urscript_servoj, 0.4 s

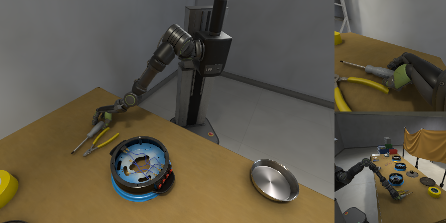R joints 127 21 -47 99 81 19 17, 320 -634 19, 38 -45 -81, -64 -76 12, 36, tips 17 24 113, 26 76 114, 7 76 115, -12 46 64, -26 44 58. Torso joints 629. Camera 909 -435 579, -73 16 -66, 20 98 2
servoj([2.2153, 0.3580, -0.8180, 1.7292, 1.4178, 0.3316, 0.3036])
rq_move(146)
set_thumb([0.017, 0.024, 0.113])
set_index([0.026, 0.076, 0.114])
set_middle([0.007, 0.076, 0.115])
set_ring([-0.012, 0.046, 0.064])
set_little([-0.026, 0.044, 0.058])
set_torso([0.629])

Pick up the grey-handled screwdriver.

servoj([2.2245, 0.3518, -0.8204, 1.7347, 1.4362, 0.3322, 0.2822])
rq_move(158)
set_thumb([0.016, 0.028, 0.113])
set_index([0.025, 0.076, 0.114])
set_middle([0.007, 0.072, 0.115])
